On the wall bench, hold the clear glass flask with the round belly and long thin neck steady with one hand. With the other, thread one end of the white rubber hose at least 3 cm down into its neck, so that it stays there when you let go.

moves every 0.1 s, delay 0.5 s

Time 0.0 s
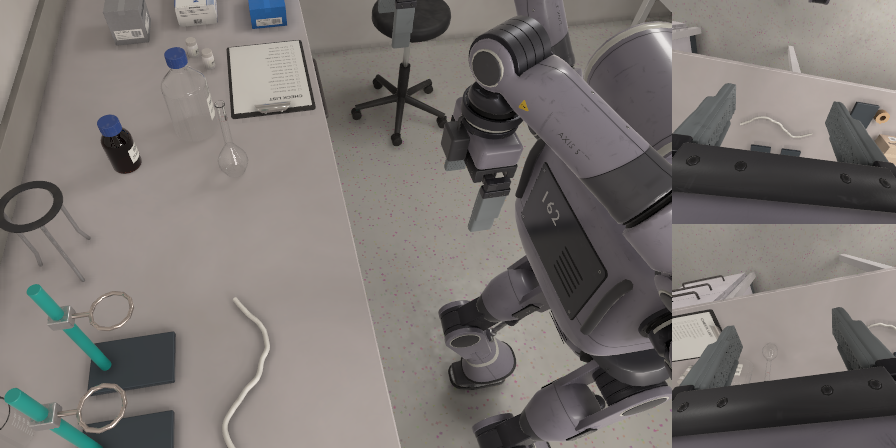C554 R522630450500600500518500402094e578610478 L540636361500600500517500402094e585605310

hold
R498502501502499500500 L497503500500501501500
R495505502504496500466 L493507500501502502460e491506494
R490510504508492500500 L486515500501504504460e487509490
R485514506512488500500 L477523499502507506460e487509489
R481519508516484501500 L470531500502509508480
R477522510519480501500 L465537500503510509500
R474524510522478501500 L462540500503512510500
R472525510523478501500 L460541500504512511500e484516487
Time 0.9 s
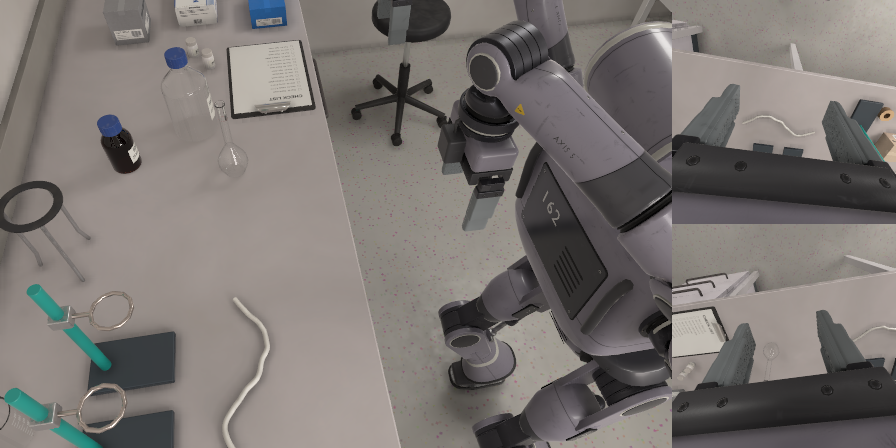C554 R520632450500600504521504402060e578610477 L538638361498600501515501401071e584606309

R472524510522478501500 L460541500504512511500e485516488
R472524510522478501500e487506499 L461541501503512511500
R471523510522477501500e483512504 L461541501503512511500
R471524509522477501500e481517508 L460541501503512511500
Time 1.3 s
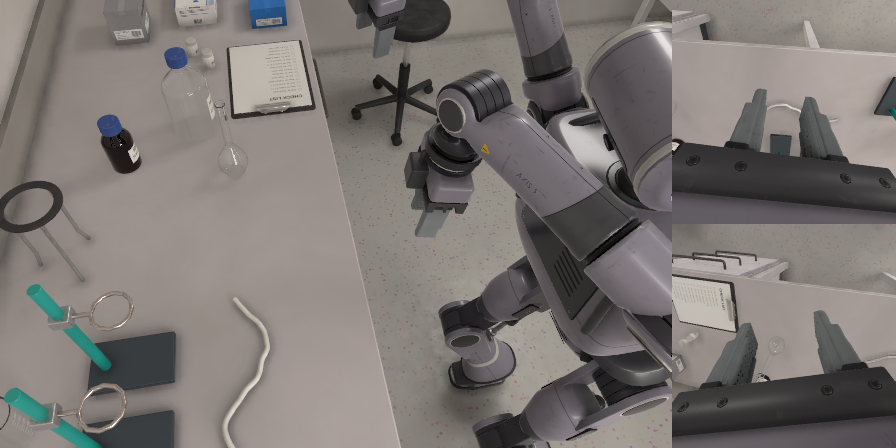C554 R512640454495596527544527414060e574610475 L525652361487599505502505400036e578610304

R471523508522478502500e483516508 L461540500504512511500
R471523507522478502500e484517508 L461540500504512512500
R471522507522478501500e484519509 L461540500503512512500
R470522507522478501500e484522511 L460541501503512511500
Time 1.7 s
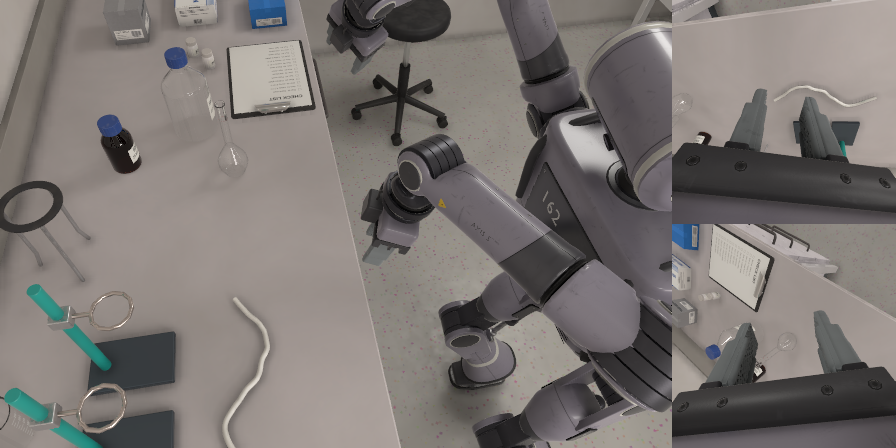C554 R500650458481582553567551445060e568611472 L509669361473595513483509402036e571618299

R470522506522478501500e487521510 L460541501503512511500
R470522505522477501500e488523511 L461541500504512511500
R471522504522478501500e491520510 L462539501504512511500
R471523504522478502500 L462538501503512511500
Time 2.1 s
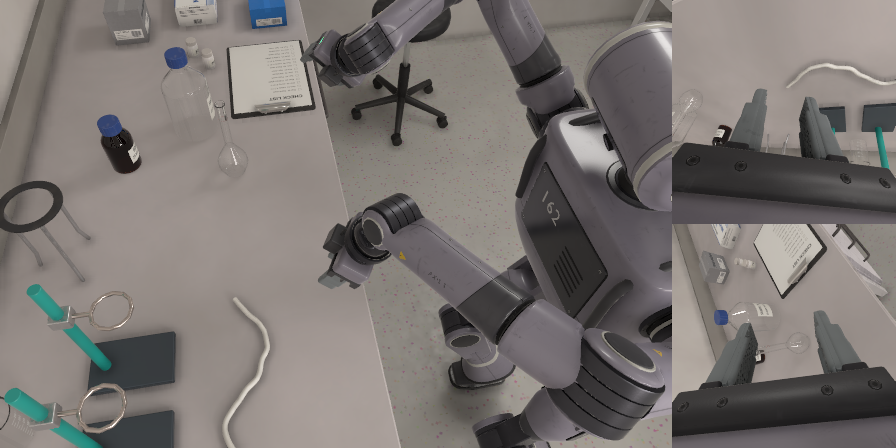C554 R488660461460562567577563488060e561618475 L493687361462589524464509407036e563628296

R471523503522477502500 L464537501503511510500
R472522502522477501500 L469532501503510509500
R472522502522478501500 L477524501503507507500
R472524502522478501500 L484516500502504505500
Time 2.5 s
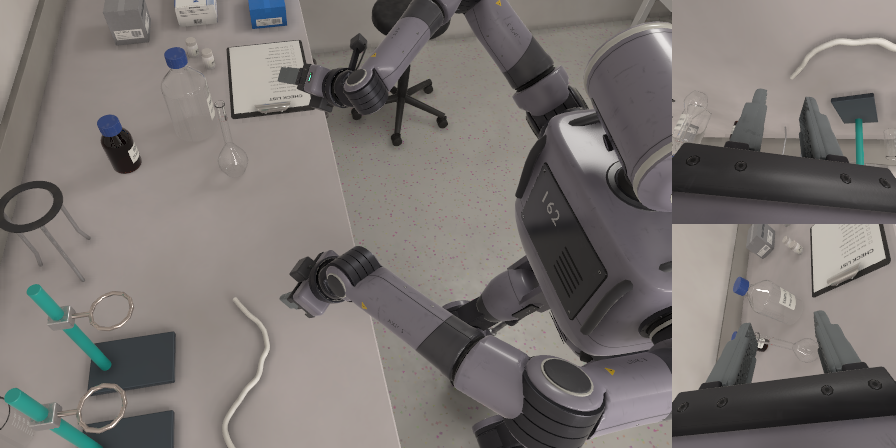C554 R475669464437540567573560533060e555627479 L477704362454581535447507416036e556643295

R472524502522478501500 L490509500501502503500
R473523501522478502500
R476521501520479501500
R479519500517482501500 L500499500500500500500
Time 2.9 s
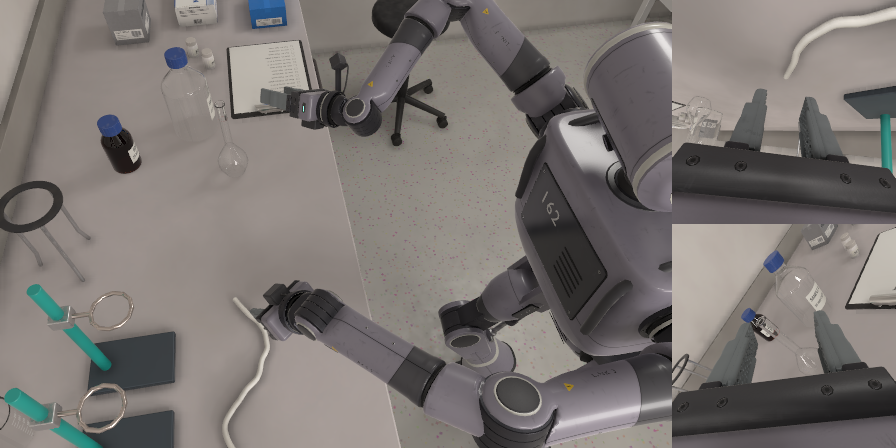C554 R463679465417519552555544571060e552633482 L463719362450573546434502425036e550663297

R484514501513486501500
R489510500509490501500
R494505500505495500500
R497502500502498500500
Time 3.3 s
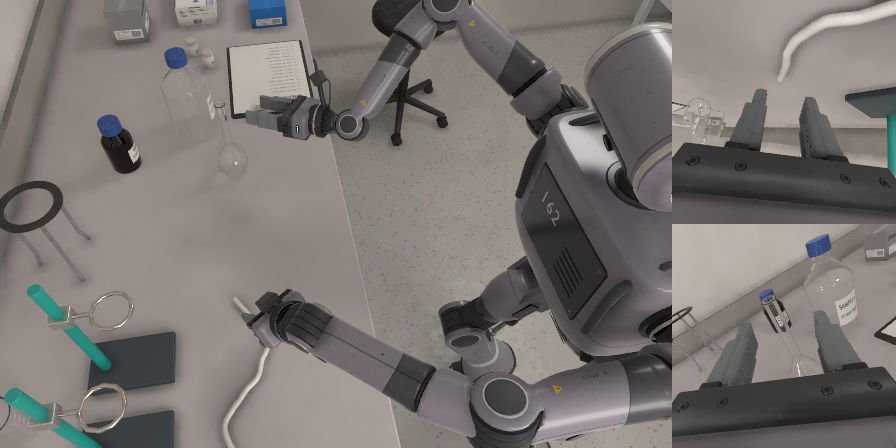C554 R451689465404504527528518594060e549639482 L460722362449571548431500427036e550670300

hold
hold
L500501500
R498500500 L499503501
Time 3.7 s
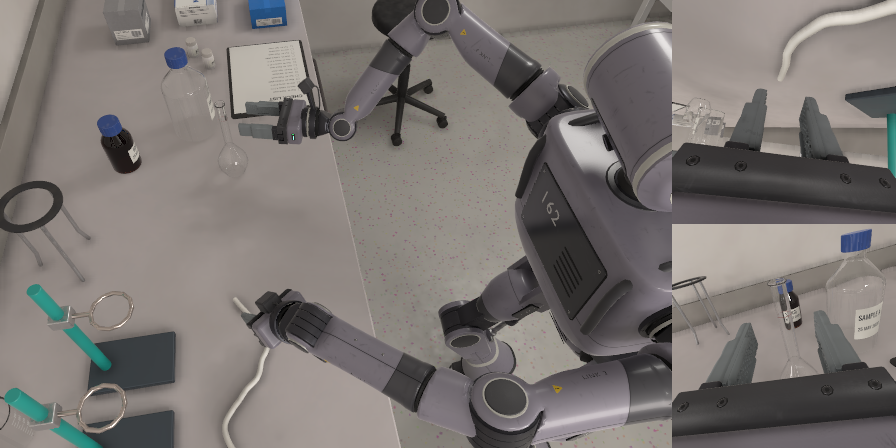C554 R445695466400500510510501600060e546644483 L460722362449571548431500427036e550670300

R494500501 L498507503
R488500501 L497512505
R483499502 L495516506
R480499502 L494520506
R479499502 L494522507500499500500
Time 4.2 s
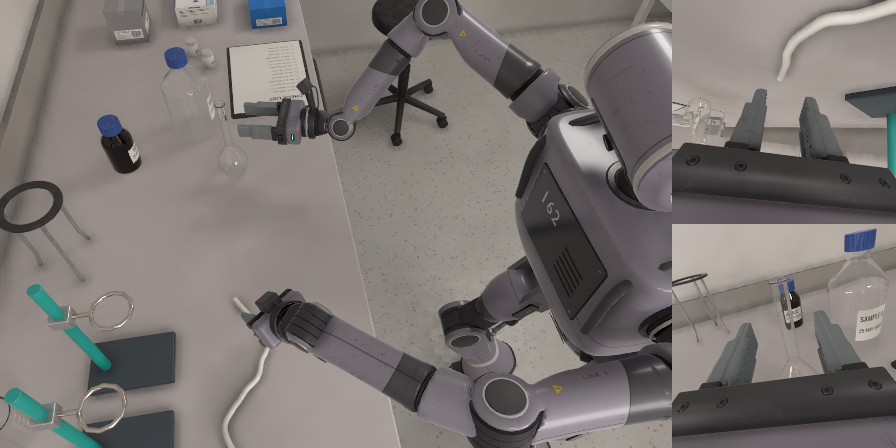C554 R445695466400500509509500600060e546645483 L460722362449571548431500427036e550670300

R480499502 L495520506
R482499502 L496517504
R487500502 L497512502
R492500501 L499509501
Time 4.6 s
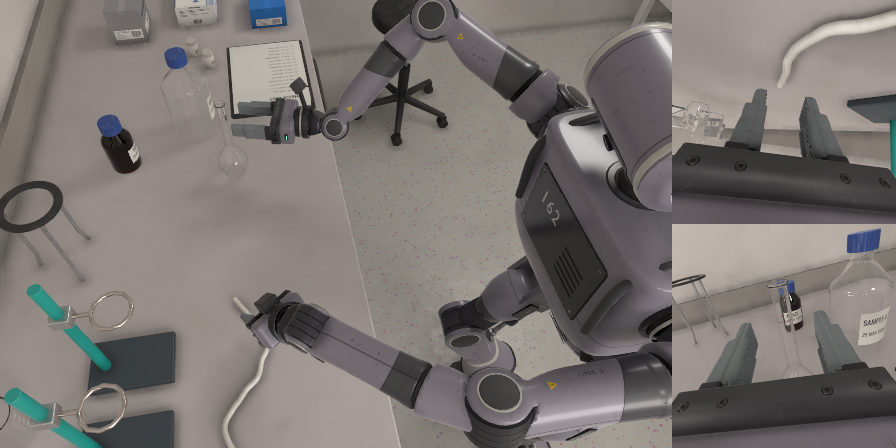C554 R440695466400500509509500600060e544646481 L458726364449571548431500427036e549674303

R495500500 L500505500
R497499500 L500503500
hold
hold
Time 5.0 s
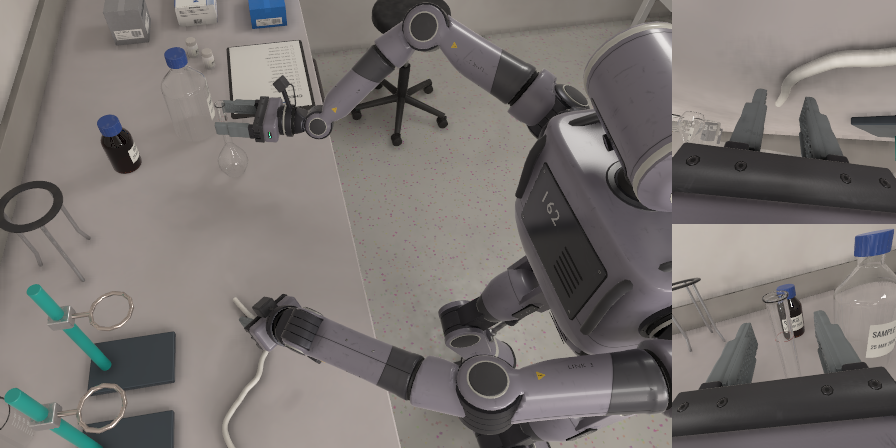C554 R432694467400500509509500600060e540649477 L456735366448571548432500427036e549680310

hold
R499500500500500500460 L500502500500500500464
R499500500500500500460
R500501500500500500460
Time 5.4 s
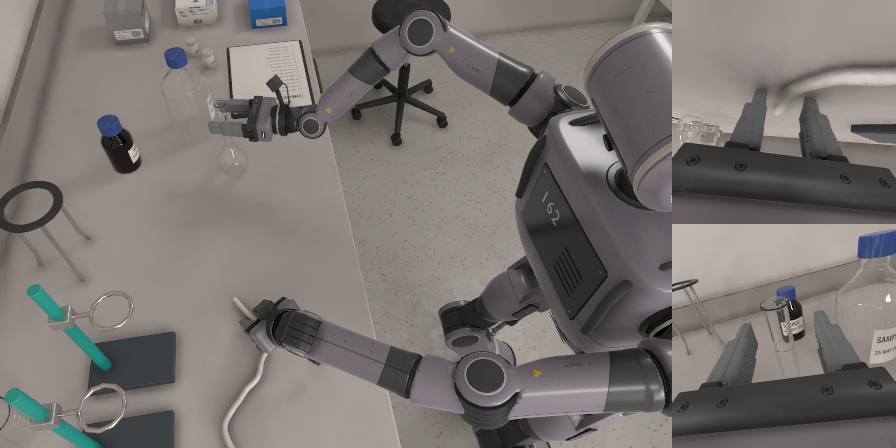C554 R429694467400500509509501600060e539650475 L456737366448571548432500427036e549682312

R500501500
hold
R499500500501500500460
R500501500501500500490
R500500500500500500490
R500500500500500500490
hold
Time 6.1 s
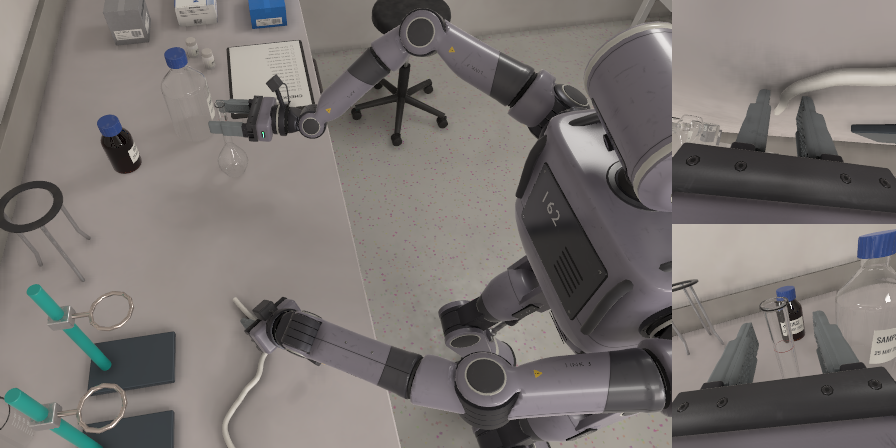C554 R429694467400500509509501600043e539650475 L456737367448571548432500427014e549682312

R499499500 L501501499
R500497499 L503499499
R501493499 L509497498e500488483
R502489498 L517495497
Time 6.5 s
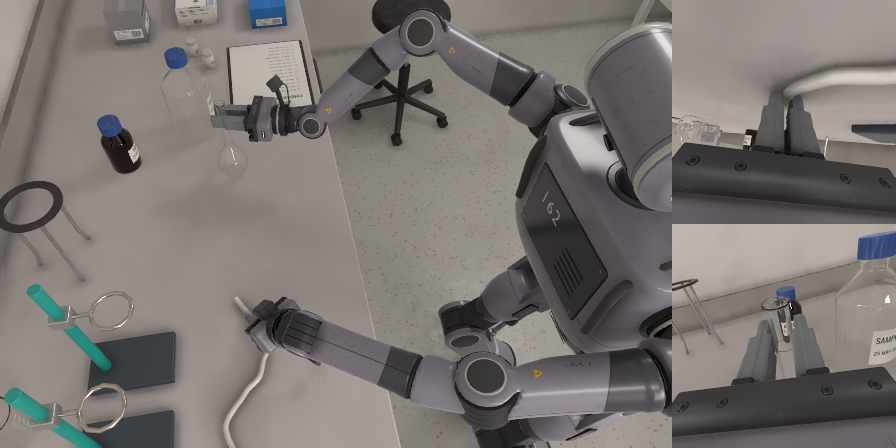C554 R429694467400500509509500600022e539650475 L456737367448571548432500427009e549682312

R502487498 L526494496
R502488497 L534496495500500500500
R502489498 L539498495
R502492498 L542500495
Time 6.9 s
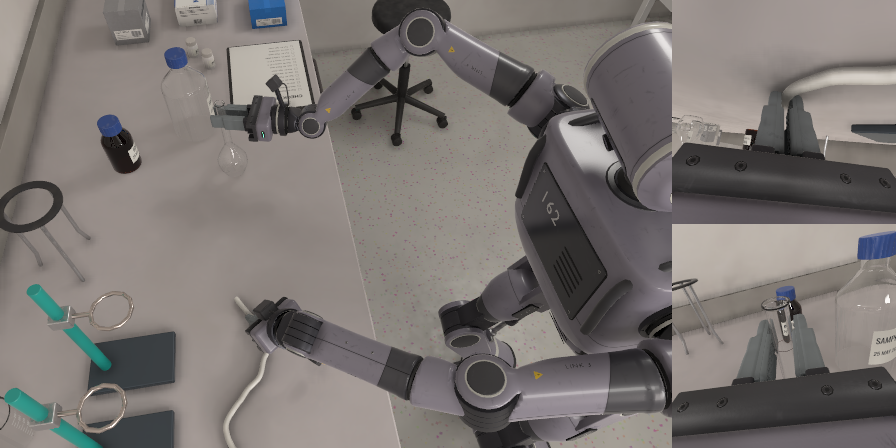C554 R429694467400500509509500600021e539650475 L457737366448571548432500427009e549682311

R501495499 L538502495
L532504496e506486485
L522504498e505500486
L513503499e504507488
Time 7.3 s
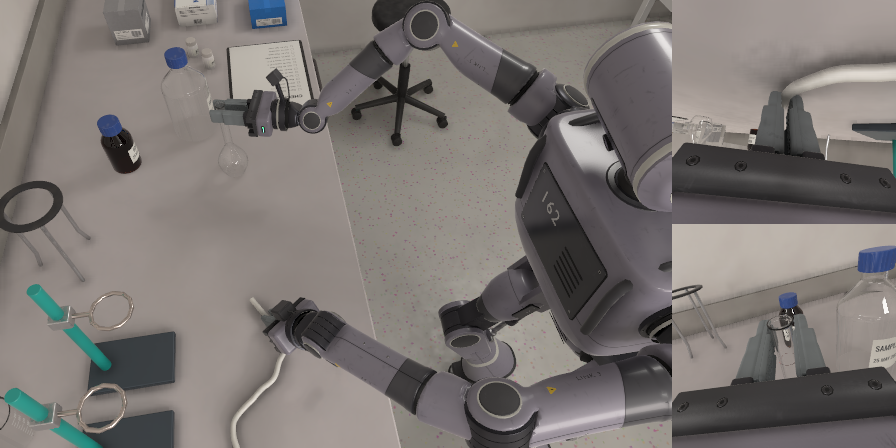C554 R430689466400500509509500600022e541646476 L466735365448571548432500426009e550672298

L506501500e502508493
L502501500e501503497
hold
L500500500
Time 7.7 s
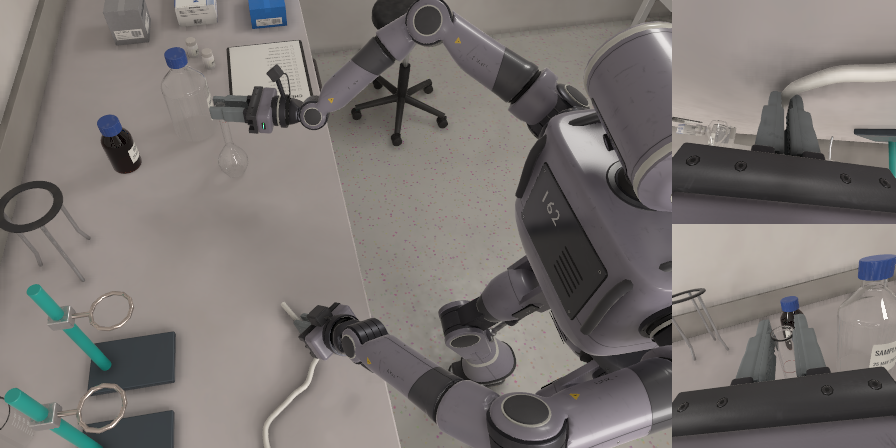C554 R430687466400500509509500600023e541645476 L482736363448571548432500427009e553661289

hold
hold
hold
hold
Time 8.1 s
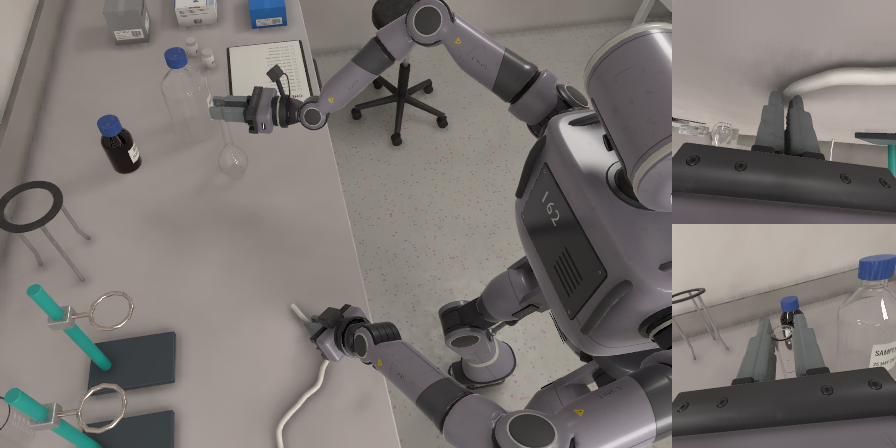C554 R430687466400500509509500600022e541645476 L486736362448571548432500427009e554663286

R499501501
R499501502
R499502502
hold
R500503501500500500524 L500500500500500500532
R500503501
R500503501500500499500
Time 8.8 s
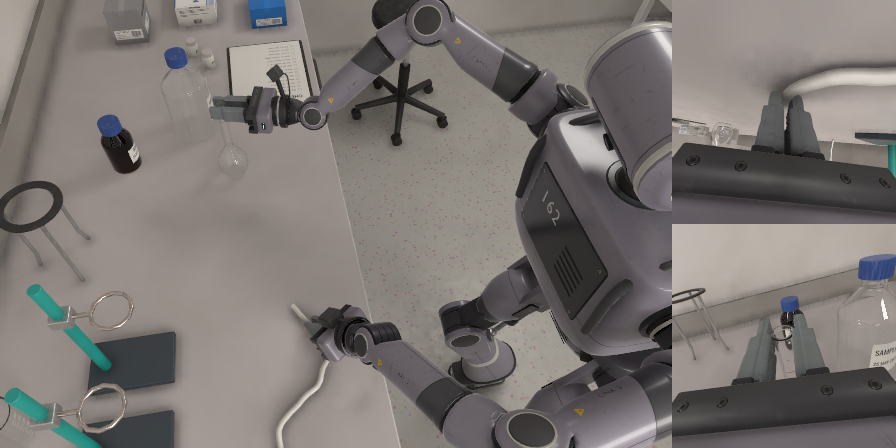C554 R430687466400500509509500600022e541645476 L486736362448571548432500427009e554663286

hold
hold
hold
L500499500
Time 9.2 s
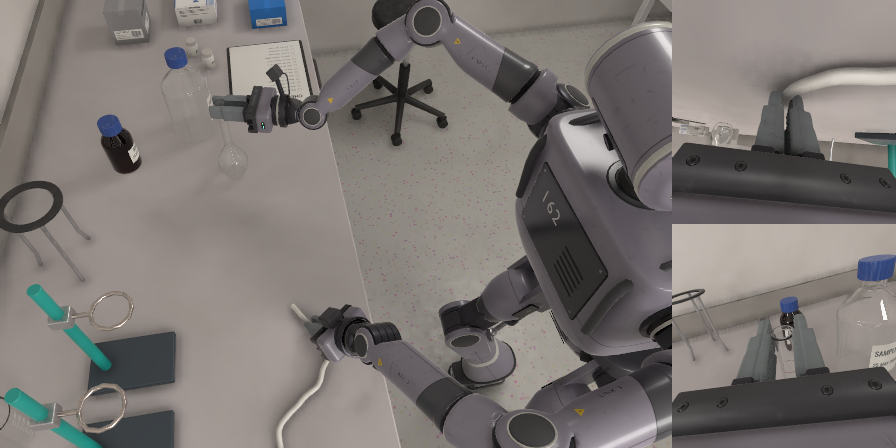C554 R430687466400499509509500600022e541645476 L486736362448571548432500427009e554663286

R499501500 L500495500
R499502500 L500489500
R499505500 L500483499498502500500
R500507501 L501480496495506499505
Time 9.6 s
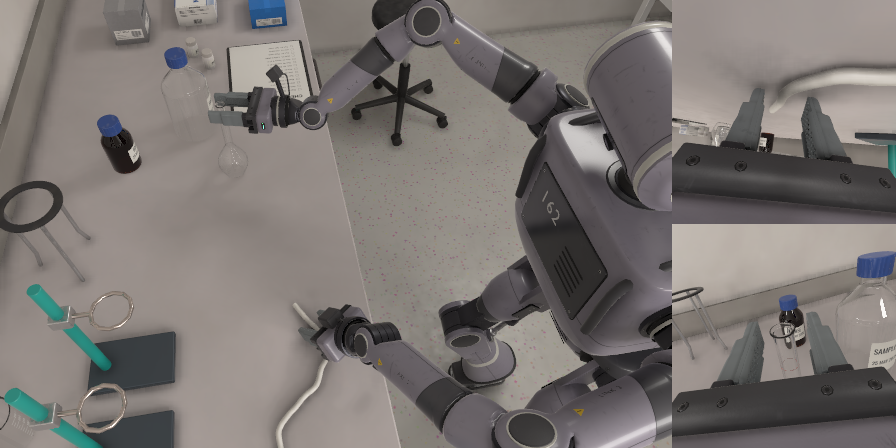C554 R430688467400500509509500600046e541645476 L486736362448571548432500427041e554663286

R499509501 L502481493491511498500e504493494
R499510501 L503484489488516497500
R499509500 L505492485485521496500
R499507501 L505496484483525496500
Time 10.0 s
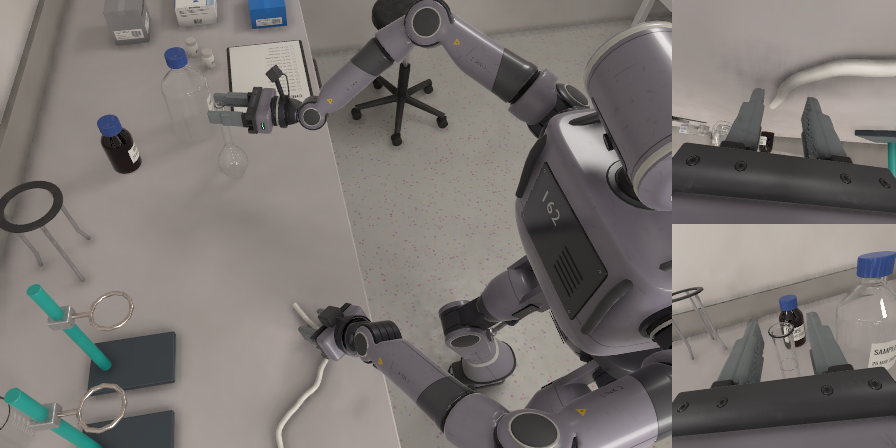C554 R430688467400500509509500600046e541646476 L486734362448571548432500427041e554662286

R499506501 L505499482482527496500
R499504500 L504499481482528496500
L504499480481527496500
L504499479480527495500
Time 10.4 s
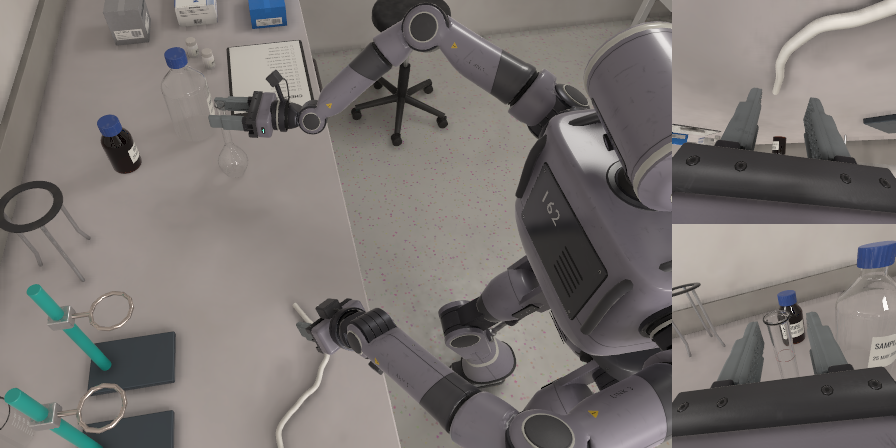C554 R429692467400500509509500600046e540648476 L486727359457577546422494437046e556658284

L503499479480527496500e492494523
R500501500 L503498479481526496500e494492522
L503498481483523496500e496492520
L502498483485520497500e496495517
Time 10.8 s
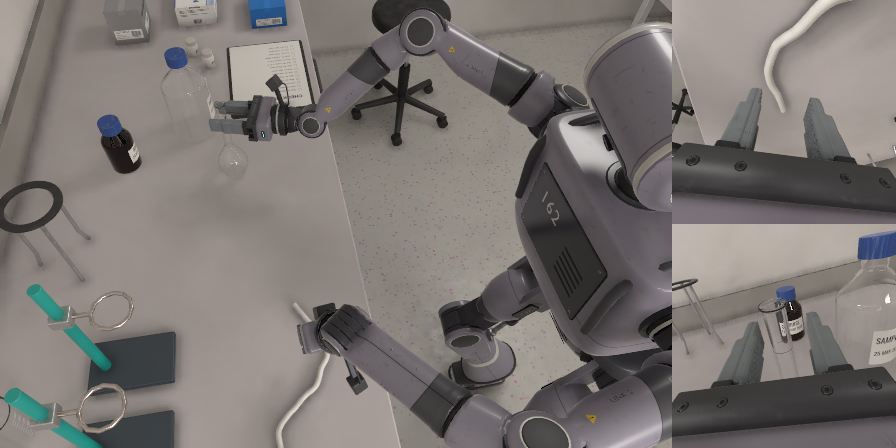C554 R429694467400500509509500600046e539650475 L488725352478590538405488472046e555661286

L501499488490515498500
L500499492493509499500
L500500496496504499500
hold
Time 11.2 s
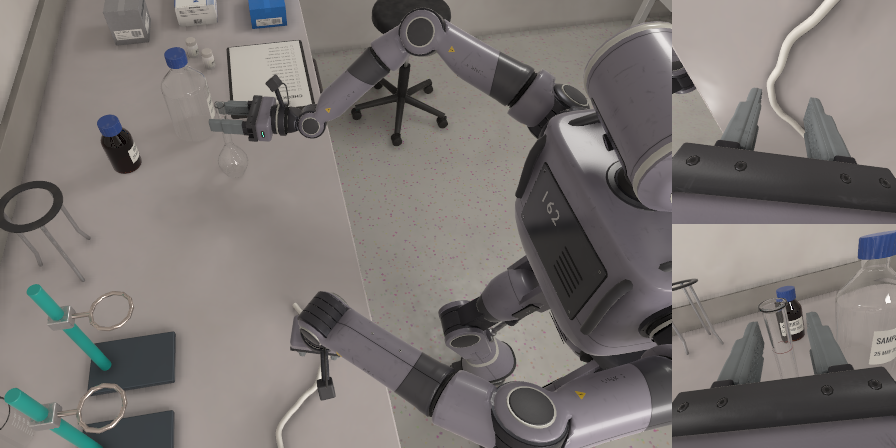C554 R429694467400500509509500600046e539650475 L489725343494598517401492513046e552659294

hold
L500500500
hold
L500503500
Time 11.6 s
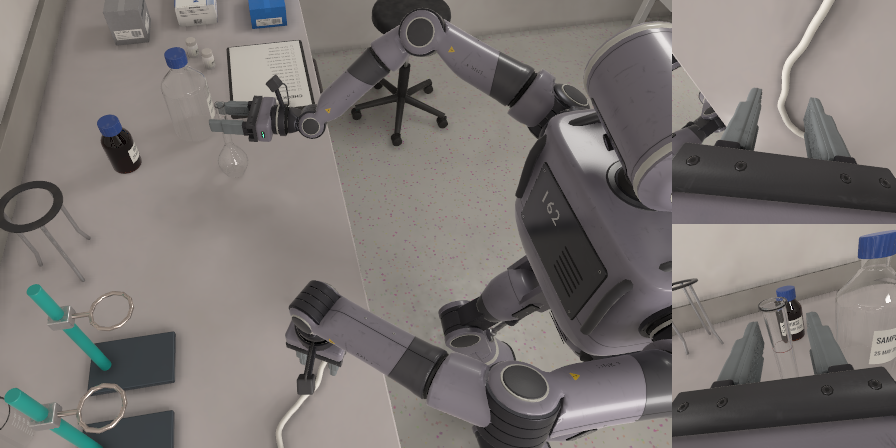C554 R429694467400500509509500600046e539650475 L490724338500600501407499536046e551658299

L499507500
L499512499500499500500
R499500499 L499516499500498500500
L499520499500497500500
L498521499500497500500
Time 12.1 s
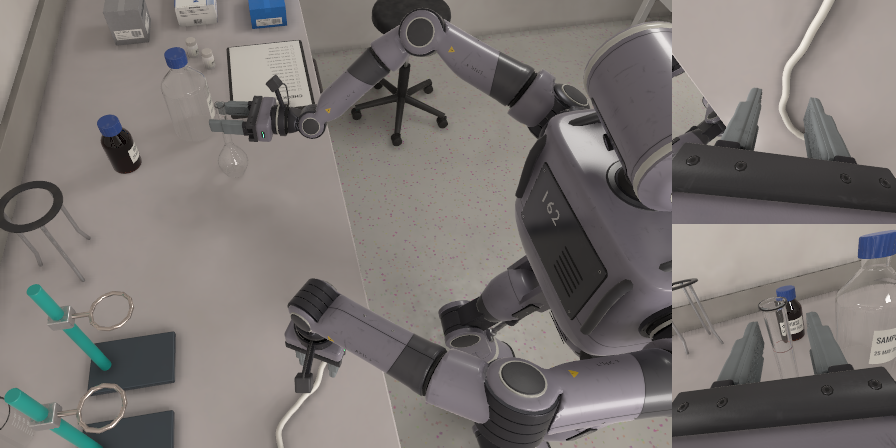C554 R429694467400500509509500600046e539650475 L490724337500600500407500537046e550658300

L499520500500497500500
R500500499 L499517500
L499513499
L499508499
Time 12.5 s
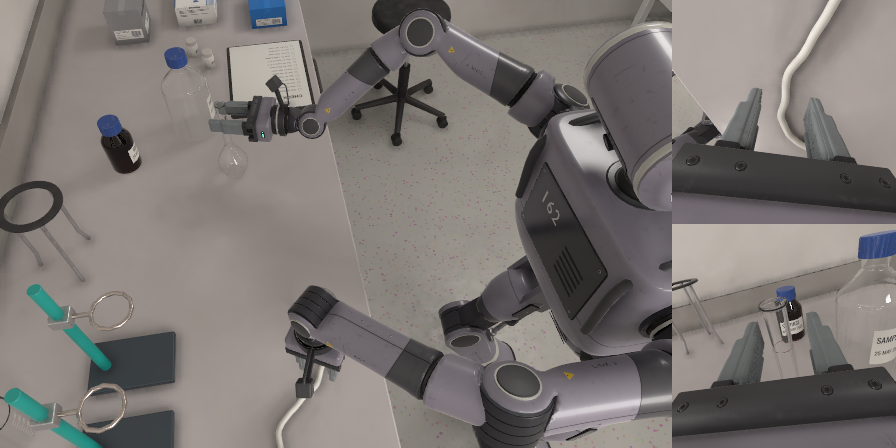C554 R429694467400500509509500600046e539650475 L490730337500600500406500535046e550660300

L500505500
L500503500
L500502500
hold
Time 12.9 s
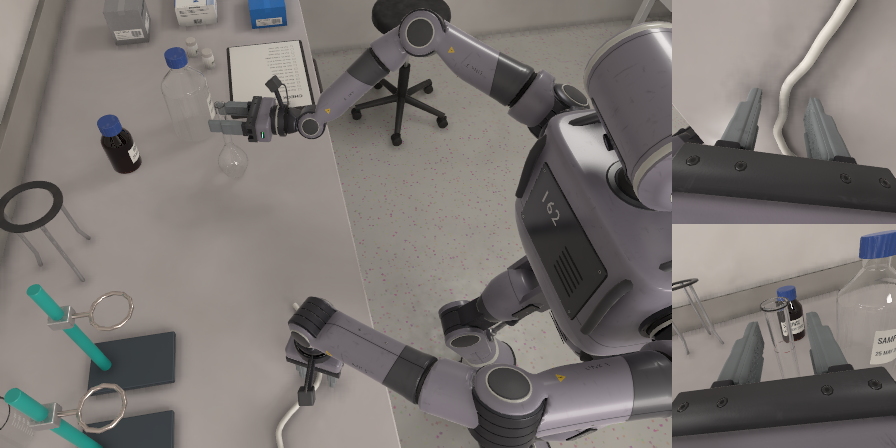C554 R429694467400500509509500600046e539650475 L489737337500600500405500532046e549665301

R500500500500500500460 L500500500500500500460
R499500500500500500460 L500500500500500500460
R499500500500500500460 L500500500500500500460
R500500500500500500462
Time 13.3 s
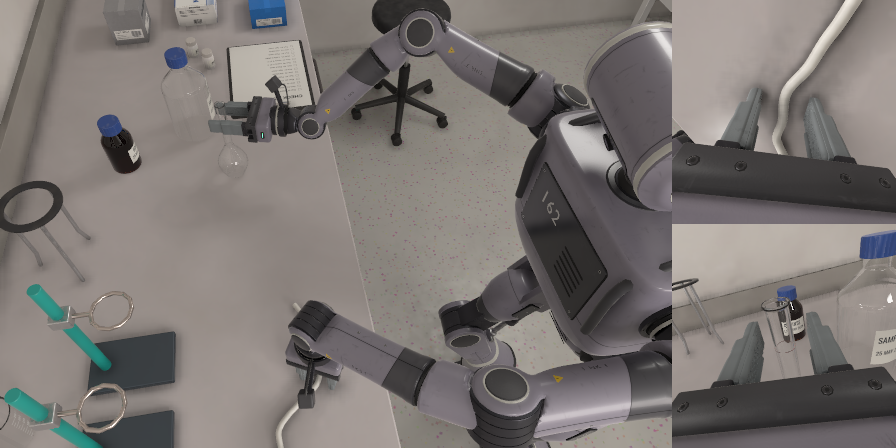C554 R429694467400500509509500600046e539650475 L489739337500600500405500532046e549667301

L500500500500500500469
hold
L500499500
R500498500 L500495500
R501496499 L500488500e501491499
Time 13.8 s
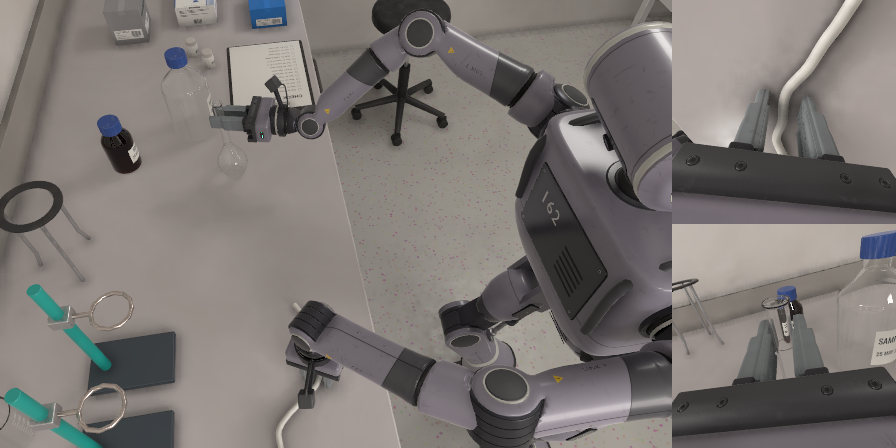C554 R428694467400500509509500600021e539650475 L489739337500600500405500532016e549667301

R502491499 L500478500e502485498
R502488498 L501470500e502482498
R502486497 L501465500e503480498
R502488497 L501467500
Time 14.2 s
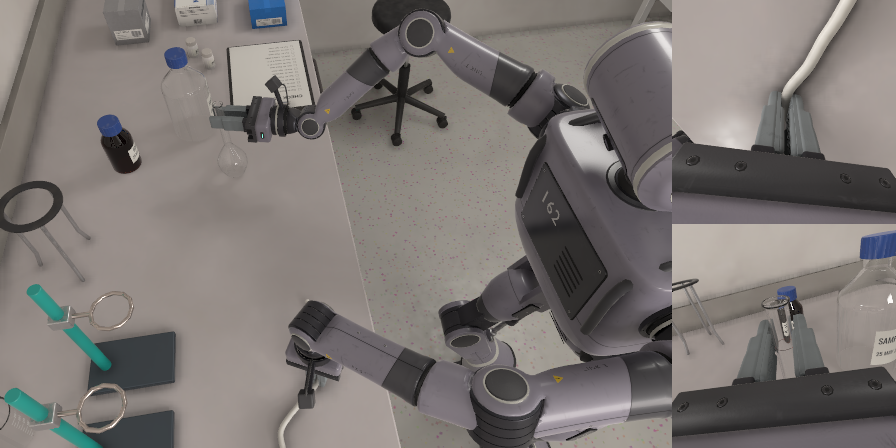C554 R429694467400500509509500600021e539650475 L489739337500600500405500532009e549667301

R501489498 L500474500
R501493499 L500483500
L500492501
hold
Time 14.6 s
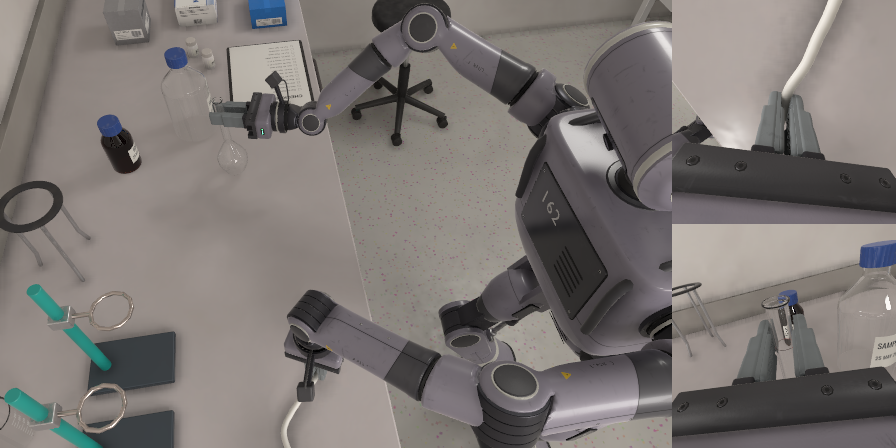C554 R429691466400500509509500600021e540648475 L489729337500600500405500532009e550661300

L500500500
hold
hold
hold
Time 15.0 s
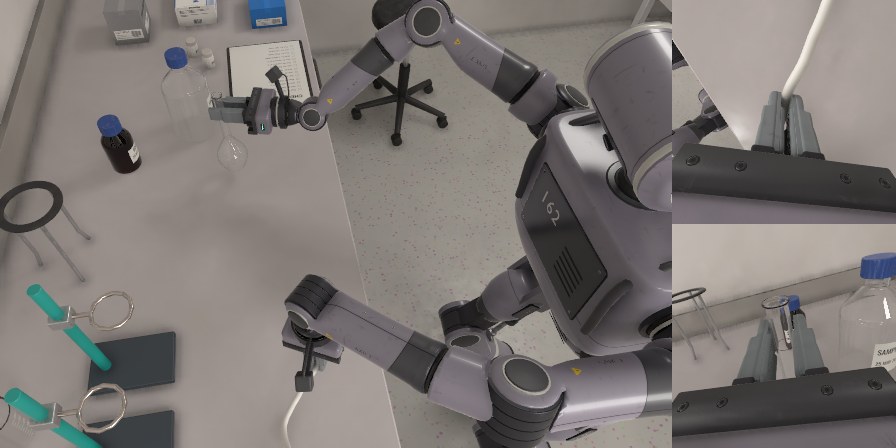C554 R430687465400500509509500600021e541645475 L489720337500600500405500532009e551656300

hold
hold
hold
hold
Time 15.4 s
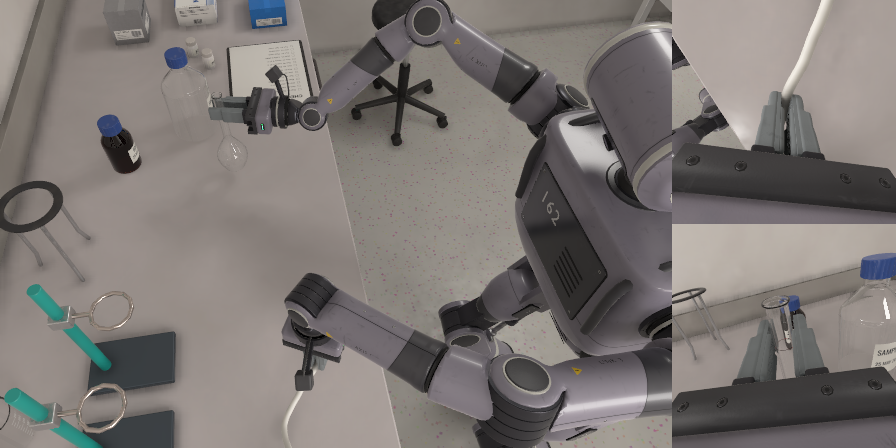C554 R430687465400500509509500600021e541645476 L489719337500600500405500532009e551656300

hold
R504499496500498500500 L500497501499502502500
R507499491500496500500 L499493503497505504500
R513498484500492501500 L499486506495508508500
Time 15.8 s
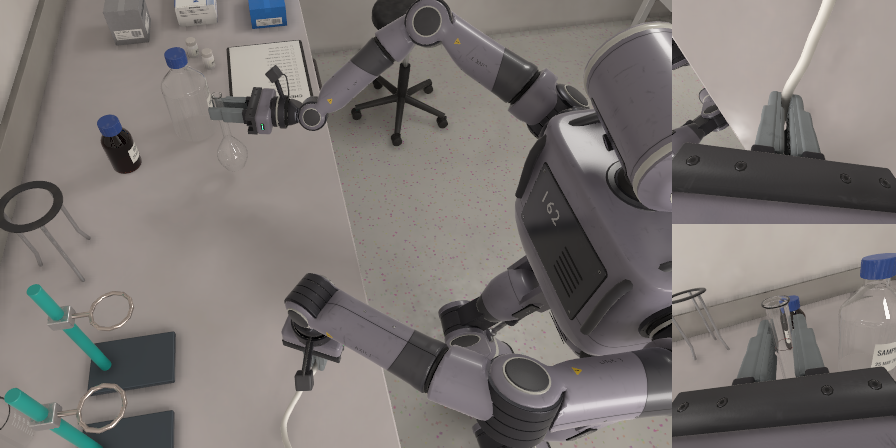C554 R430687465400500509509500600021e541645476 L489719337500600500405500532009e551656300

R517498477500488501500 L499481509493512510500
R523498471499485500500 L498476510492516513500
R527498466499483500500 L498473512490518515500
R530499464500481501500 L498471513490519516500e509472502
R530499464500481501500 L498470514489519516500
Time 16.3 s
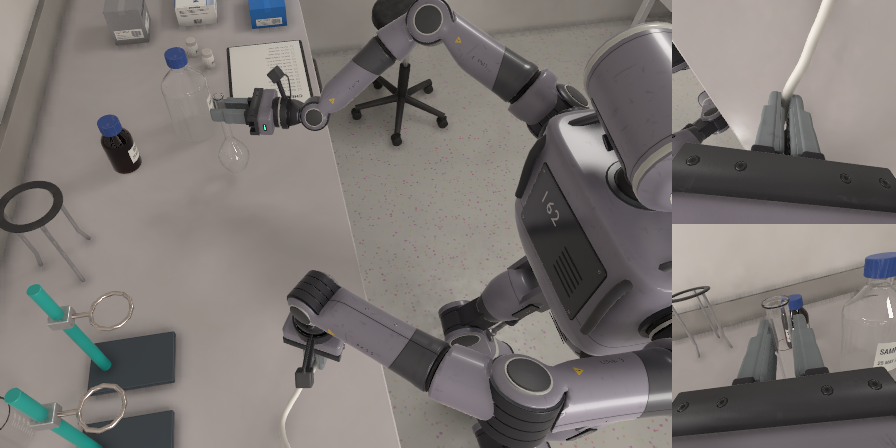C554 R431687464400500506506500600021e542644477 L489718337497600498406498535009e551654300

R530498464500481500500 L498470514489519516500
R530498463500481500500 L498470515490519516500
R531500463500480501500 L497470515490519516500
R531501464499481501500 L497470516490519516500
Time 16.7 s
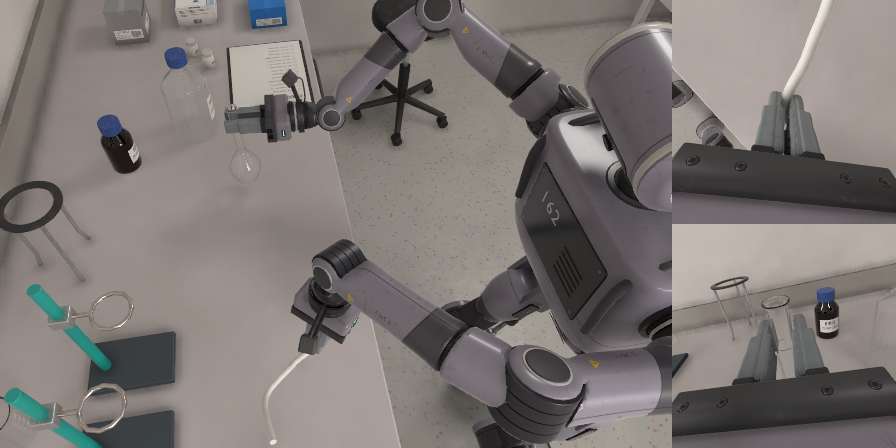C554 R440686452401500486486501599021e547643483 L488709341478597489417488555009e553646299

R531502464499481500500 L498471517489519516500e511480504
R532501464500481500500 L499471517489519516500
R532502465500481501500e499500499 L499471518489519516500
R531503467500482501500 L499471519490519516500
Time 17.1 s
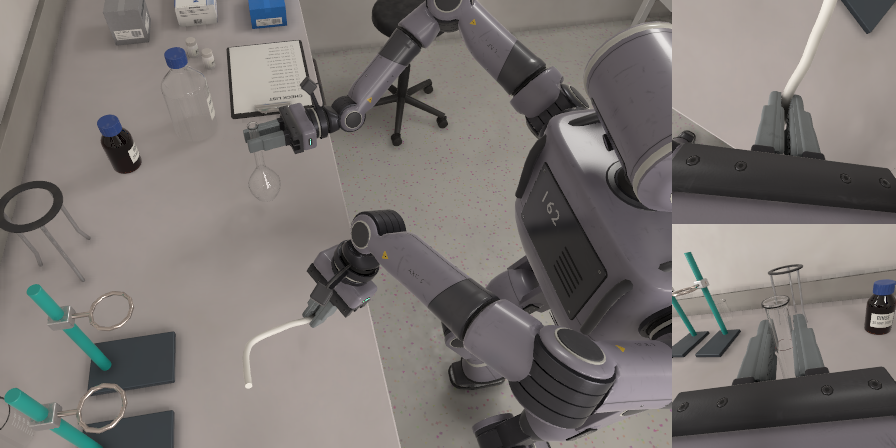C554 R453686437408499460460500592021e553644490 L487696348453587484440481577009e558635300

R528505469500484500500 L499471519490519516500
R525507473500488500500 L500471519490519516500
R519510479500492500500 L500471520489519516500
R514513485500495501500 L500471521489519516500
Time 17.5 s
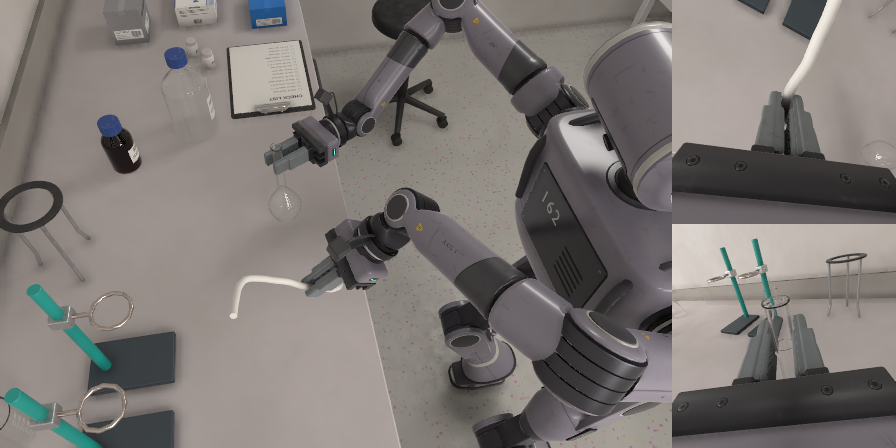C554 R466686422423498437437501577021e555646493 L486684355430571488468484593009e562627301

R508512491 L501472522490519516500
R505510495 L502473523490519516500e507493498
R502506498 L502474523490519516500
R501503499 L503475524489519516500
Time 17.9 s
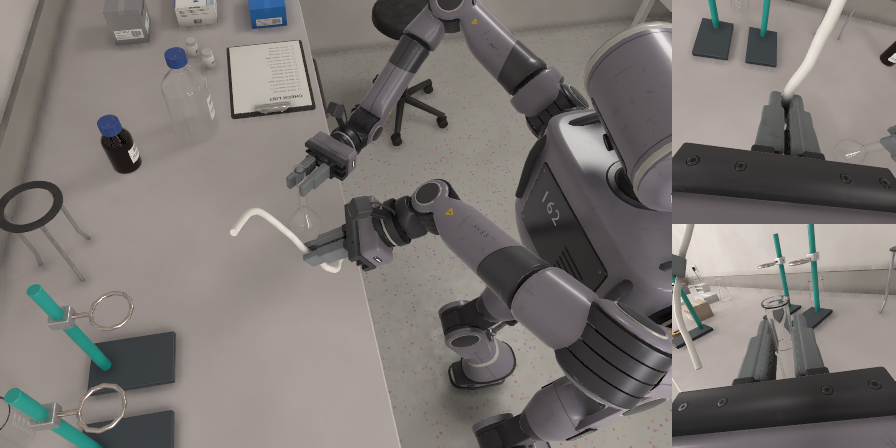C554 R478688409439498421421500561021e554646491 L486672363414552501498495600009e566622301

L503475524489519516500
L504475524490519516500
L504476525490519516500
L505478527490519516500
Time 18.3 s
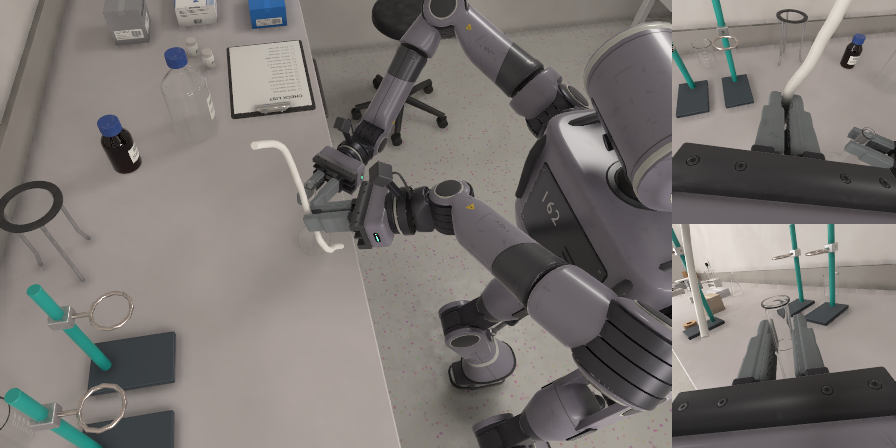C554 R482693404442497418418500558021e551648490 L486660372407532519524513596009e569619300

L506480531489519516500
L507482535490519516500
L507488538491518515500
L507494537492516513500
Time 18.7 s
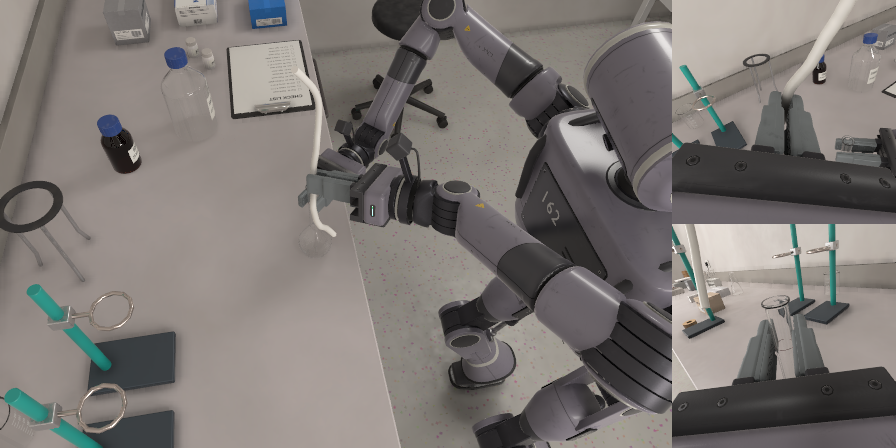C554 R482694404442497418418500558021e550648489 L488649382410516541544535583009e570619299

L506501531493512510500
R500500500 L505507525496508507500
L503511516498504504500
L502512510
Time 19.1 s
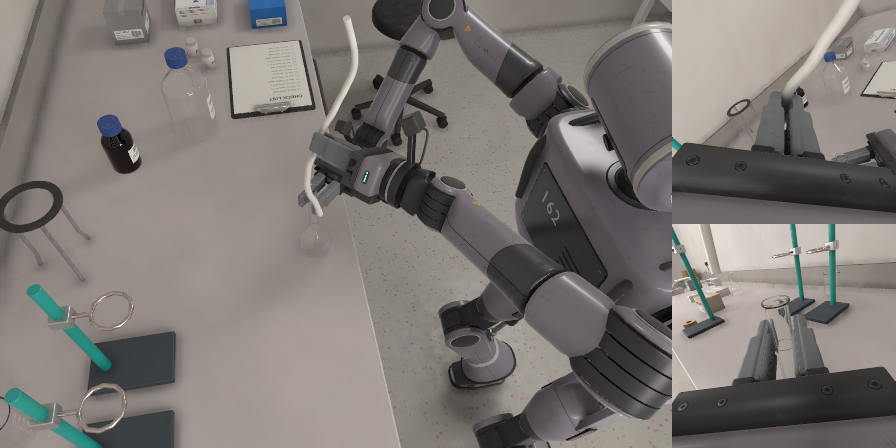C554 R482694404442497419418500558021e550648489 L490641395423504563553558562009e567622299

L501509505
L501507503
hold
hold
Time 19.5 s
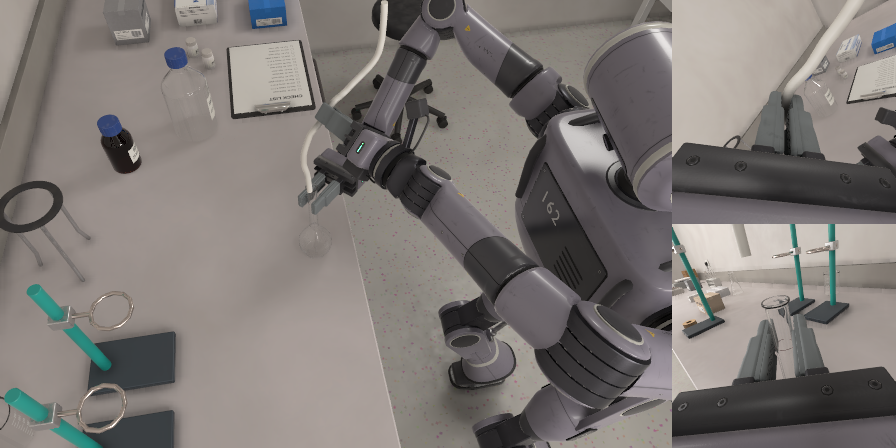C554 R482694404442497419418500558021e550648489 L493641408435500576554571545009e561628303

L500500500
hold
hold
L500500502
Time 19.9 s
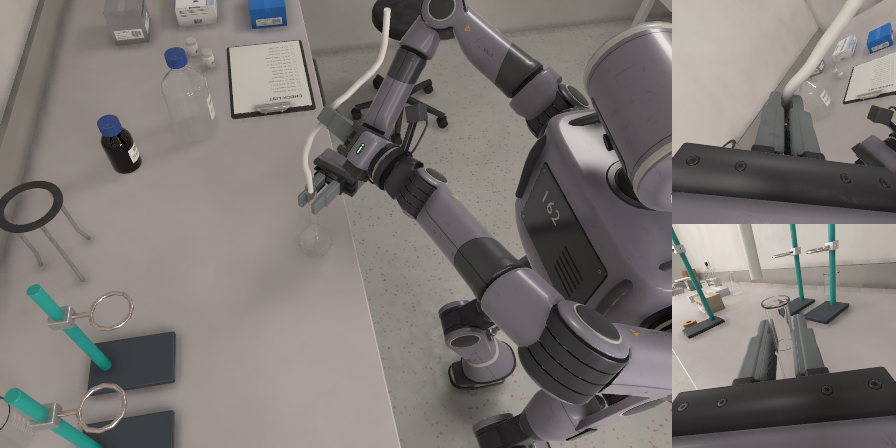C554 R482694404442497419418500558021e550648489 L493645411436500577553572544009e559631305

L500500505
L500501508
L501502509
L501504510
L500505509
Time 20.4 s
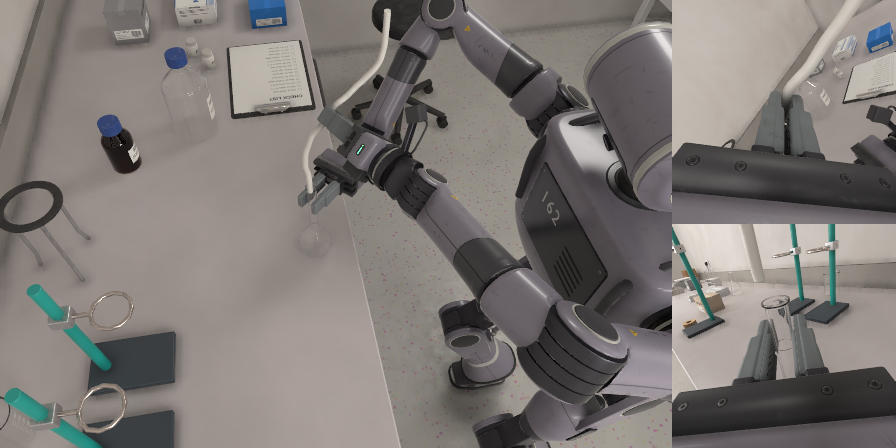C554 R482694404442497419418500558021e550648489 L493645411436500577553572544009e559631305

L500509506
L500512503
L500514501
L500516501
